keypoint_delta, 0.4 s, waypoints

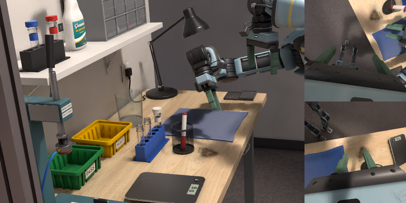R 191 558 1552, 23 84 -49, -38 -39 -84, 45. L 336 387 1434, 0 100 0, -40 0 92, 110. Camera 702, -3 32 95, 100 8 0

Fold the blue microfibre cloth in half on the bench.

R533527469462517570512537553 L500500500
